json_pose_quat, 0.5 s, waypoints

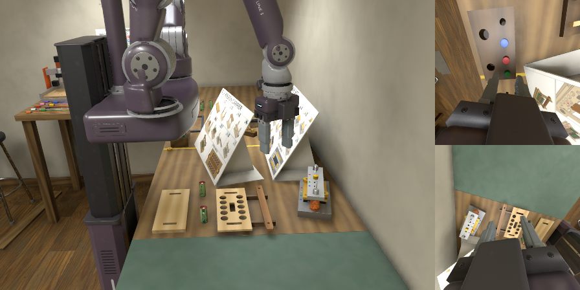R 346 -198 1161, 1 0 -100, -89 -46 0, 55. L 39 543 948, 0 0 -100, 97 -25 0, 37. Base. Camera 210 -966 1488, -1 92 -39, 100 -1 -3
{"right": {"position": [0.346, -0.198, 1.161], "rotation": [0.001, -0.854, 0.521, -0.003], "gripper": 0.055}, "left": {"position": [0.039, 0.543, 0.948], "rotation": [0.001, 0.792, 0.611, -0.001], "gripper": 0.037}, "base": [0.000, 0.000, 0.000]}

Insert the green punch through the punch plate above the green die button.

{"right": {"position": [0.347, -0.198, 1.161]}, "left": {"position": [0.041, 0.539, 0.932], "rotation": [0.002, 0.813, 0.583, -0.002], "gripper": 0.032}, "base": [0.000, -0.001, 0.000]}
